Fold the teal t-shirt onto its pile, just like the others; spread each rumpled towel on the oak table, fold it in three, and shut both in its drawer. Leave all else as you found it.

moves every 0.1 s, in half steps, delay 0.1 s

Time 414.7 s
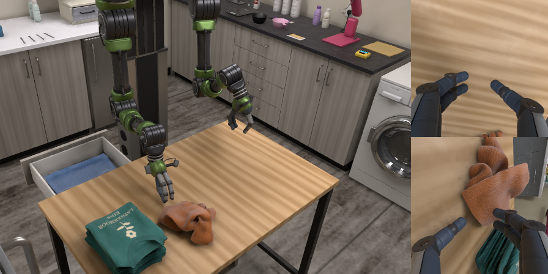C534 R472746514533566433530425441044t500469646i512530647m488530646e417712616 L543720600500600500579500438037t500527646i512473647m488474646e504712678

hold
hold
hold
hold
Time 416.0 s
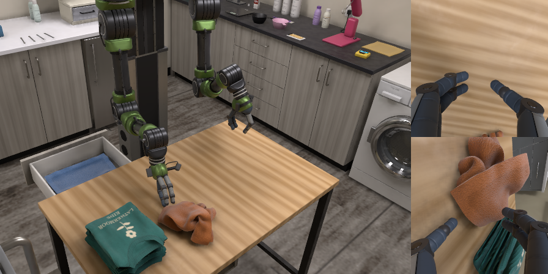C534 R473746510530567432527426438075t500453646i512545647m488545647e420712611 L543720600500600500579500438037t500527646i512473647m488474646e504712678

R504494488
R503496491
R503498491
R505498490
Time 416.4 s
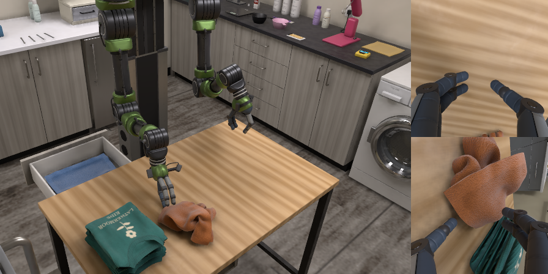C534 R474745508530567432527425439075t500453646i512546647m488545646e421712609 L543720600500600500579500438037t500527646i512473647m488474646e504712678

R509498487
R512498485
R515500483
R516500480
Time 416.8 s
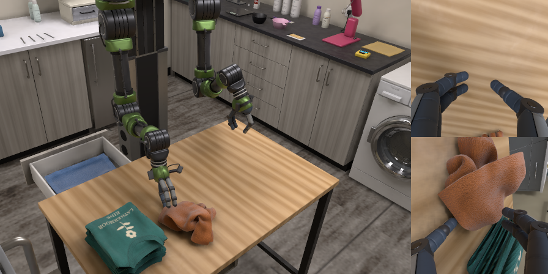C534 R475745505530567432527425439075t500453646i512546647m488545646e422712607 L543720600500600500579500438037t500527646i512473647m488474646e504712678

R516498480
R514498484
R511498488
R509494492
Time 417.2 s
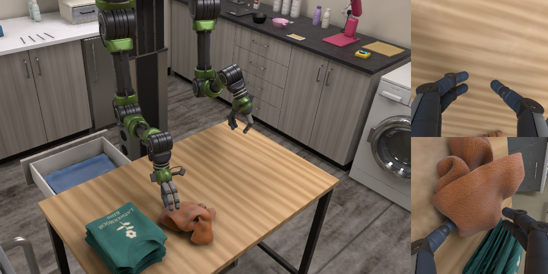C534 R478745502530567432527425439075t500453646i512546647m488545646e424711604 L543720600500600500579500438037t500527646i512473647m488474646e504712678

R508492497
R508488505496502498500
R506484510491502497500
R507482515487504494500
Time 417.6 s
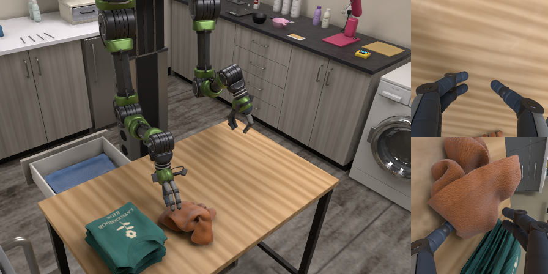C534 R479744502530566431526425440075t500453646i512546647m488545646e425711603 L543720600500600500579500438037t500527646i512473647m488474646e504712678

R506482517484504494500
R509482518484504494500
R509484521484504494500
R509484521484504494500
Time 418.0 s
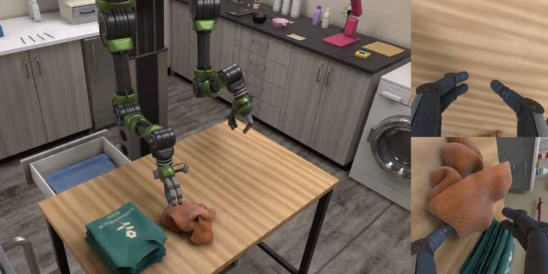C534 R481742504530559425523419445075t500453646i512546647m488545646e423712607 L543720600500600500579500438037t500527646i512473647m488474646e504712678

R507486519484502494500
R506488517484502494500
R504490517484502494500
R504492517484504494500
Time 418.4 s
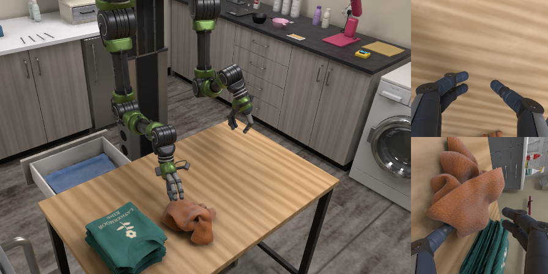C534 R482739506531551420519414452075t500453646i512546647m488545646e420712612 L543720600500600500579500438037t500527646i512473647m488474646e504712678

R503492515486504493500
R501494513486504493500
R500494512487504494500
R499496510489502498500
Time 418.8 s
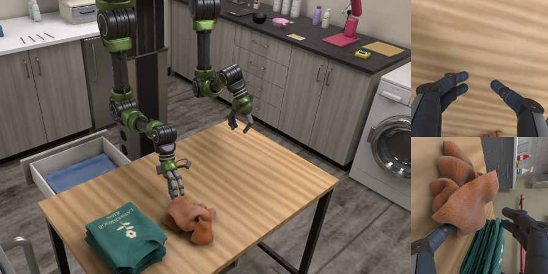C534 R482738508531544416515410459075t500453646i512546647m488545646e417712616 L543720600500600500579500438037t500527646i512473647m488474646e504712678

hold
hold
R499498503499500498500
hold
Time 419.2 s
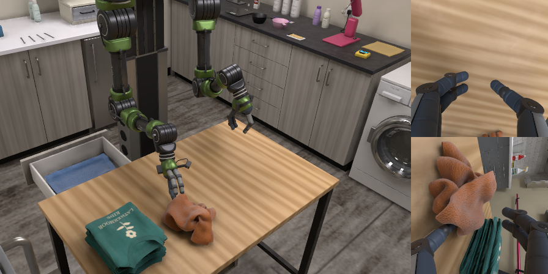C534 R482738509531540414514408462075t500453646i512546647m488545646e415712618 L543720600500600500579500438037t500527646i512473647m488474646e504712678

hold
R496502505t500504500i500496500m500496500
R494506509t500512500i500488500m500488500
R492508510m500488500
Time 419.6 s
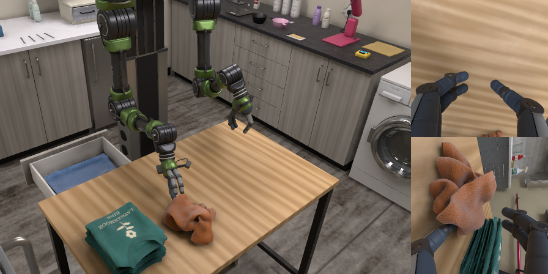C534 R482738509531540414513408462073t500454646i512544647m488544647e415712618 L543720600500600500579500438037t500527646i512473647m488474646e504712678

R493506512t500512500i500488500m500488500
R493504512t500512500i500488500m500488500
R495504510t500512500i500488500m500488500
R494504509t500502500i500499500m500499500
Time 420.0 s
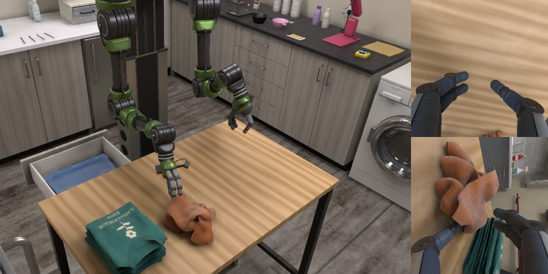C534 R481739511531540414513408462043t500469646i512530647m488530647e414712620 L543720600500600500579500438037t500527646i512473647m488474646e504712678

R494504509t500507498i500495499m500495499
R494504509t500504500i500496500m500497500
R495502508t500506499i500495499m500495499
R495500508t500512497i500490498m500490498
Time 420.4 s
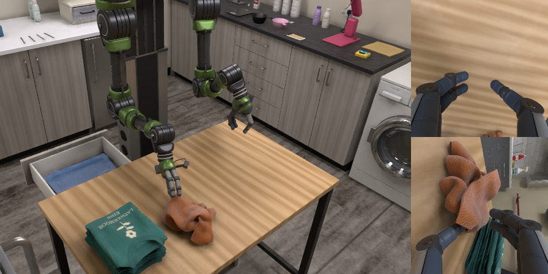C534 R480740512531540414513408462031t500476645i512524646m488524646e413712621 L543720600500600500579500438037t500527646i512473647m488474646e504712678

R498500508t500501500i500498500m500498500
R498500508t500505499i500496500m500496500
R498500508t500495502i500502501m500502501
R495498508
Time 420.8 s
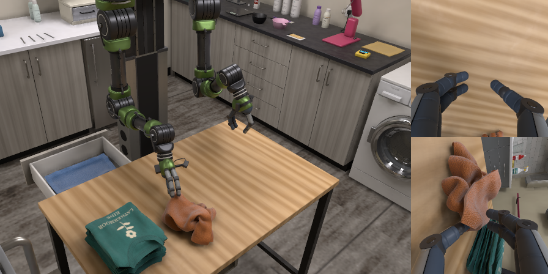C534 R480741513531540414513408462021t500481644i512519646m488519646e412712622 L543720600500600500579500438037t500527646i512473647m488474646e504712678

Rm500502501
R497496507
R499494506
hold
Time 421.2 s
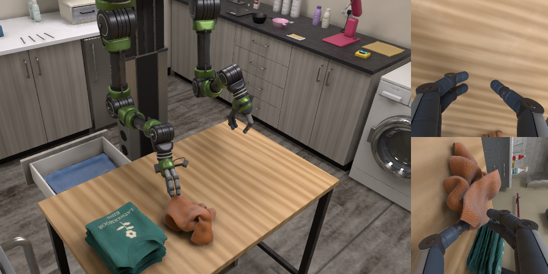C534 R480740514531540414513408462026t500478645i512520646m488521647e412712623 L543720600500600500579500438037t500527646i512473647m488474646e504712678

hold
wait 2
R498502504t500505500i500496500m500495500
R498504504
R498506504t500505500m500495500
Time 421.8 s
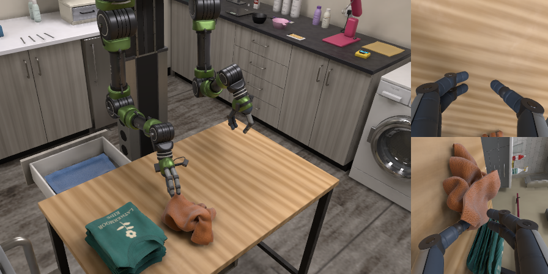C534 R480740514531540414513408462025t500478645i512520646m488521647e412712623 L543720600500600500579500438037t500527646i512473647m488474646e504712678

R498506504t500505500i500496500m500494500
R498506504t500505500i500496500m500495500
R498506504t500505500i500496500m500494500
R498506504t500505500i500496500m500494500
